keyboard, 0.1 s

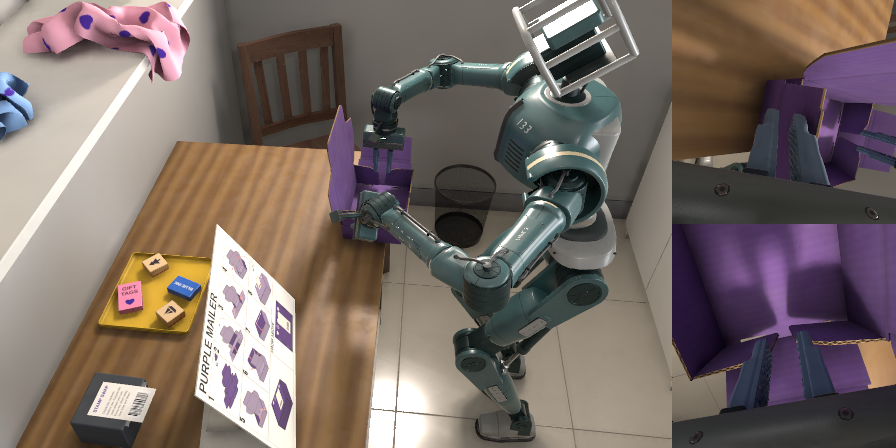R 107 1113 1438, -4 99 -11, -99 -2 17, 24. L 27 1066 1162, -26 74 62, 15 -61 78, 11. Base. Camera 2009, -1 68 73, 100 2 0

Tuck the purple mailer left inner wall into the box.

R> f2 w1 x7 L> d1 f2 w10 q1 z33
